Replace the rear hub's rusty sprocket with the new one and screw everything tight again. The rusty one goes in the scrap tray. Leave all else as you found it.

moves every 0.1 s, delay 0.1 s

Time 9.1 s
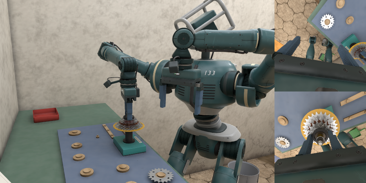C512 R490578479500600500471499596045e461512547 L533555424500600500421500561110e608503419

R502499501499447499500
R502499501500447499500
R501499502500447499500
R501499502500450499500
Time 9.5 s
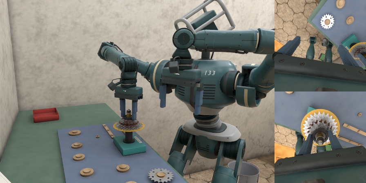C512 R490577479499600500416499554045e461513547 L533555424500600500421500561110e608503419

R501499502500469499500
hold
hold
hold
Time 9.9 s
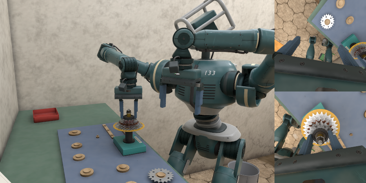C512 R490577479500600500400500499045e460514547 L533555424500600500421500561110e608503419

R500500500500500500500
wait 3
R500500501500525499510
R500500502501550499509
R500499501501559499500e504491501
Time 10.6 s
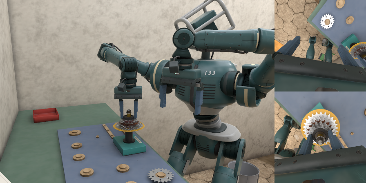C512 R490577479500600500401500514048e460513548 L533555424500600500421500561110e608503419

R501499500501559500500
R500500500501559500500
R500500500500559500500e505490501
R500500500500558500500
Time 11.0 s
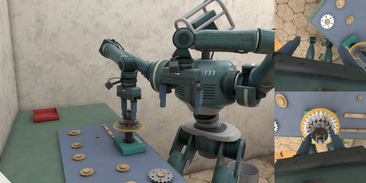C512 R490577479500600500449500586054e463508547 L533555424500600500421500561110e608503419

R500500500500559499500
R500500500501559499500e508488500
R500500500501559500500e506492499
R500500500501559500500e502497499
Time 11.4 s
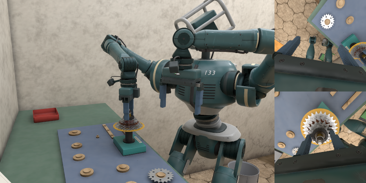C512 R490577479500600500535500594054e466503548 L533555424500600500421500561110e608503419

R500500500500559500500e501498500
R500500500500559500500e500500500
R500500500501559500500e501499500
R500500500501559499500e500500500
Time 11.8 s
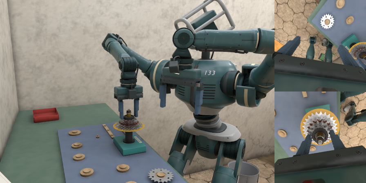C512 R490577479500600500595500531054e467502547 L533555424500600500421500561110e608503419

R500500500500559500500e499501500
R500500500500559500500e500500500
R500500500501559500500e499502500
R500500500501559500500e501499499
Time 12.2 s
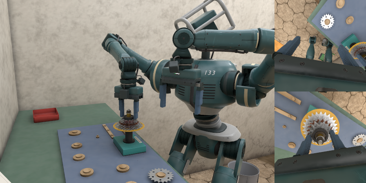C512 R490577479500600500584500445054e467502548 L533555424500600500421500561110e608503419

R500500500501559500500e500500500
R500500500500558500500e500499500
R500500500500558499500e499501500
R500500500501559499500e502497500
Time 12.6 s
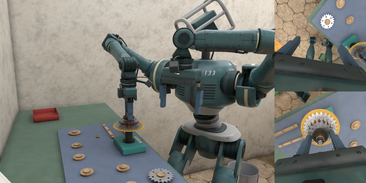C512 R490577479500600500510500401054e467502547 L533554424500600500421500561110e608503419

R500501500501551500482
R500500499500510500500
R500499500500465500500e493510501
R500499500499445500500
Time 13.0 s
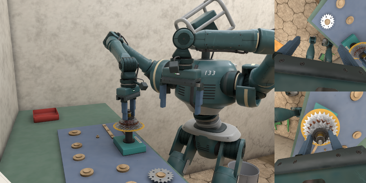C512 R490577479500600500454500411045e468500547 L533555424500600500421500561110e608503419

R500499500499442500500e491514501
R500499500499441501500
R500499500499441500500e493513501
R500499500499441500500
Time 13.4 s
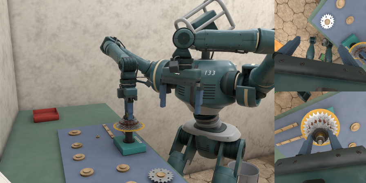C512 R490577479500600500526500403045e464506547 L533554424500600500421500561110e608503419

R500499500499441500500e493512501
R500499500499441500500
R500499500499442499500
R500499500499441499500e499502502
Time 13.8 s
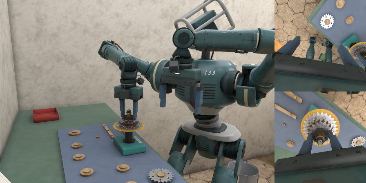C512 R490577479499600501596501471045e461511547 L533554424500600500421500561110e608503419

R501499500499441499500
R501499500499442499500e501499501
R501499500499441499500
R501499500499441500500
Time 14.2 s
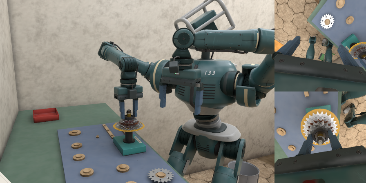C512 R490577479500600500583500556045e461511547 L533555424500600500421500561110e608503419

R501499500499440500500e500499500
R501499500499441500500
R501499500499441500500e501498501
R501499500499441500500
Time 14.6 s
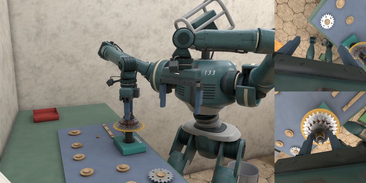C512 R490577479500600501508499600045e461512547 L533554424500600500421500561110e608503419

R501499500498441500500e500500502
R501499500498441500500
R501499500499441500500
R501499500499442499500e500500501
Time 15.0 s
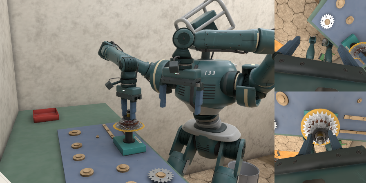C512 R490577479499600500427499569045e461512547 L533555424500600500421500561110e608503419

R501499500499445499500
R501499500500466500500
R500499500500488499500
R500499500500498499500
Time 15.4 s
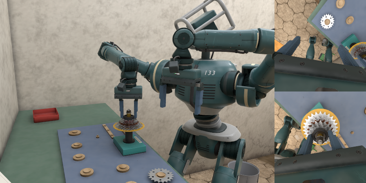C512 R490577479499600500400499503045e461512547 L533555424500600500421500561110e608503419

hold
R500500500500504500510
R500500500500525500509
R501500500500547499500
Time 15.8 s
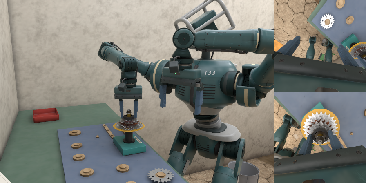C512 R490577479499600500400499503045e461512547 L533555424500600500421500561110e608503419

R501500501501557499500
R500500501501559499500
R500500500500559500500e506490501
R500500500500559500500
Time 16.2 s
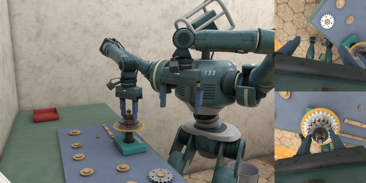C512 R490577479500600500432500574054e464507548 L533555424500600500421500561110e608503419

R500500500501558500500
R500499500501559500500e506490499
R500499500500559499500e501498500
R499500500500559499500e500499501
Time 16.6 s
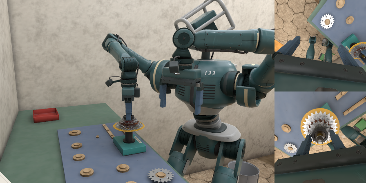C512 R490577479500600500515500599054e467502547 L533554424500600500421500561110e608503419

R499501500501559500500e500500500
R500500500501559500500e499502500
R500500500500559500500e500500500
R500500500500559500500e500500500
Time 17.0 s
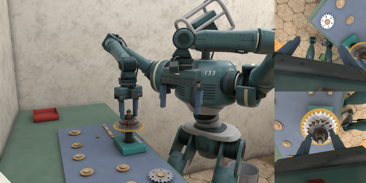C512 R490577479500600500587500550054e466502547 L533555424500600500421500561110e608503419

R500500500501559500500e501499500
R500500500501559499500e499502500
R500500500500558500500e501499500
R500500500501559500500e500500500
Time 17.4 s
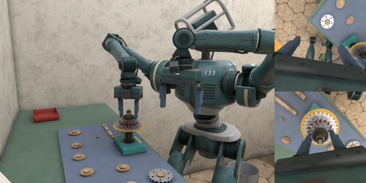C512 R490577479500600500593500463054e466502547 L533555424500600500421500561110e608503419

R501500500501559500500e501499499
R500500500501559500500e499501500
R500500500500559500500e501498500
R500500500500559499500e500500501
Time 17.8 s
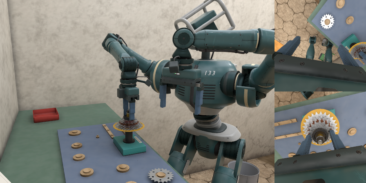C512 R490577479500600500530500405054e467502547 L533555424500600500421500561110e608504419

R500500500501559499500e502496500
R500500500501551500482
R500500500500510500500
R500500500500465500500e493511501
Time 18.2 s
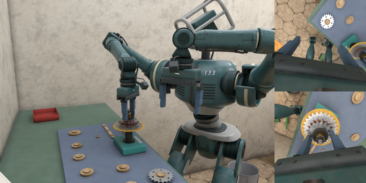C512 R490577479500600500448500414049e468500547 L533555424500600500421500561110e608503419

R500500500499444500500
R500500500499441500500e490515501
R500500500499441501500
R500500500499441500500e493512501
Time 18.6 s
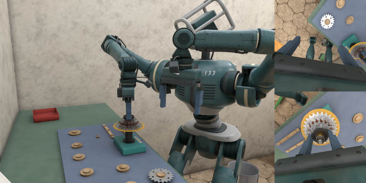C512 R490577479500600500513500401045e465505547 L533554424500600500421500561110e608503419

R500500500499441500500
R500500500499441500500e493513501
R500500500499441500500
R500500500499441499500
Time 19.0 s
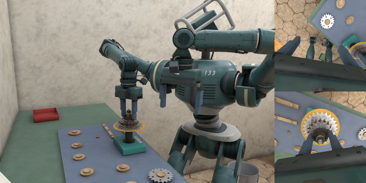C512 R490577479500600501586501449045e462510547 L533555424500600500421500561110e608503419

R500500500499441499500
R500500500499441499500
R501500500499441499500e501498501
R501500500499441500500
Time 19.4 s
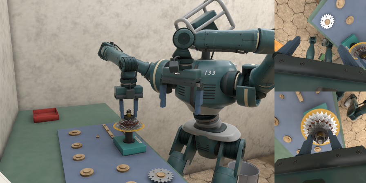C512 R490577479500600500594500535045e461513547 L533555424500600500421500561110e608503419

R501500500499441500500e501499500
R500500500499441500500
R501500500499441500500
R501500500499441500500e501497500
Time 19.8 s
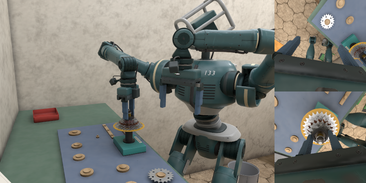C512 R490577479500600500531499595045e461512548 L533555424500600500421500561110e608504419

R501500500499441500500
R501500500498441500500
R501500500498441500500e500500502
R501500500499441500500
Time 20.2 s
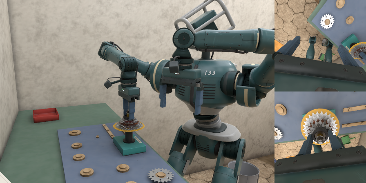C512 R490577479499600501446499584045e461512547 L533555424500600500421500561110e608503419

R501500500499441499500
R500500500499445499500
R500500500499466499500
hold
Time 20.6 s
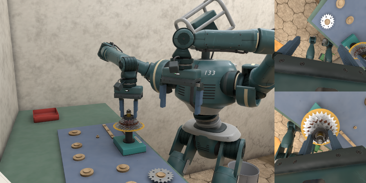C512 R490577479499600500401499512045e460513547 L533555424500600500421500561110e608503419

R500500500500498499500
hold
hold
R501500500500525499510e505489501
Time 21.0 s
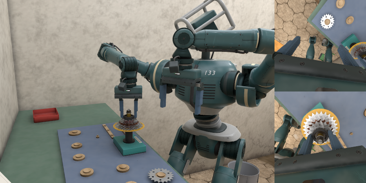C512 R490577479499600500400499502045e460513547 L533555424500600500421500561110e608503419

R501500500501550499509
R500500500501558499500
R500500500500558499500
R500499500500558500500e503495501
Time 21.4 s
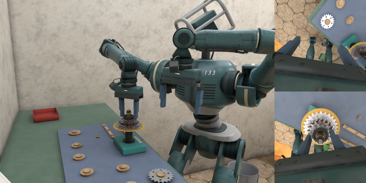C512 R490577479500600500418500557054e463508547 L533555424500600500421500561110e608503419

R500499500501558500500
R500500500501559499500
R500500500500558499500e507489500
R500500500500558500500e506491500
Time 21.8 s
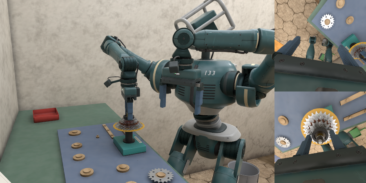C512 R490577479500600500492500600054e465504547 L533555424500600500421500561110e608503419

R500500500501558500500e503495500
R500500500501559500500e499501500
R500500500500559500500e497503501
R500500500500558500500e500500501
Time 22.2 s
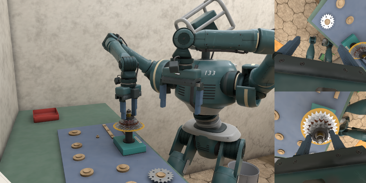C512 R490577479500600500573500569054e467502547 L533555424500600500421500561110e608503419

R500500500501558500500e500500500
R500500500501558499500e501499500
R500500500500558499500e499501501
R500500500500558500500e501499500
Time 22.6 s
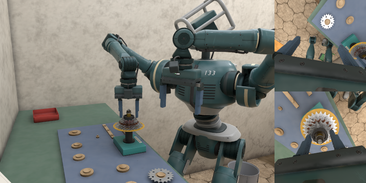C512 R490577479500600500599500488054e467502547 L533555424500600500421500561110e608503419

R500501500501558500500e499501500
R500500500501559500500e500500499
R500500500501559500500e499501500
R500500500501558500500e501498500
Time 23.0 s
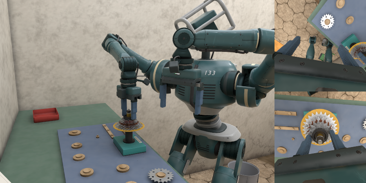C512 R490577479500600500562500422054e466502547 L533555424500600500421500561110e608503419

R500500500501558500500e500500501
R500500500500558500500
R500500500500551500482e505492500
R500499500500509500500
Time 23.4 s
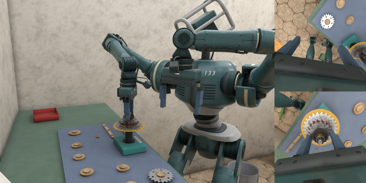C512 R490577479500600500468500405054e467501547 L533555424500600500421500561110e608504419

R500500500500465500500
R500501500500444500500e491514501
R500501500500440500500
R500501500499441500500e491514501
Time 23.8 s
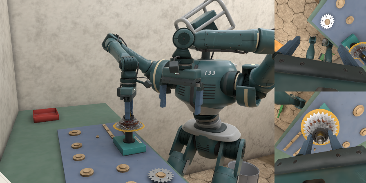C512 R490577479500600500496500400044e466503548 L533555424500600500421500561110e608503419

R500500500499441500500
R500500500499441500500e493513500
R500500500499441500500
R500500499499441500500e494513500
